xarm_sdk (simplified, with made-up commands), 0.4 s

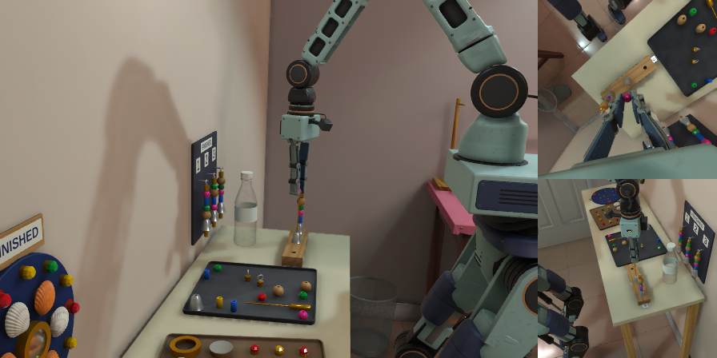R 450 -117 173, 0 0 -100, 39 92 0, 17. Base. Camera 341 1151 499, 14 -96 -24, -99 -15 4
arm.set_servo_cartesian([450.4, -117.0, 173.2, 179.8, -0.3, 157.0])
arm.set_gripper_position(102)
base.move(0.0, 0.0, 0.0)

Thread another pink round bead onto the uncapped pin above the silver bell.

arm.set_servo_cartesian([454.3, -118.1, 183.5, 179.8, -0.3, 157.0])
arm.set_gripper_position(0)
base.move(-0.1, -0.1, 0.0)
